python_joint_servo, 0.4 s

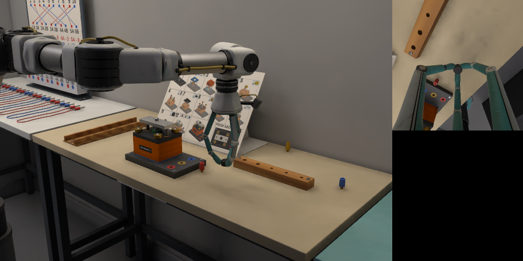R joints 92 132 -91 84 -88 87 -21, 71 -760 74, 0 0 -100, -89 46 0, 17, tips 0 -14 198, 12 8 199, -15 8 199. Torso joints 310. Base. Camera -1061 -883 532, 94 17 -31, 18 -98 -1
arm.servo_j([1.601, 2.298, -1.591, 1.459, -1.543, 1.517, -0.358])
arm.gripper.move(0.017)
arm.move_thumb(0.000, -0.014, 0.198)
arm.move_index(0.012, 0.008, 0.199)
arm.move_middle(-0.015, 0.008, 0.199)
torso.move(0.310)
base.move(0.000, 0.000, 0.000)

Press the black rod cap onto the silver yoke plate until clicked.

arm.servo_j([1.554, 2.303, -1.436, 1.750, -1.503, 1.629, -0.227])
arm.gripper.move(0.002)
arm.move_thumb(0.000, 0.005, 0.191)
arm.move_index(-0.013, -0.008, 0.187)
arm.move_middle(0.011, -0.006, 0.188)
torso.move(0.311)
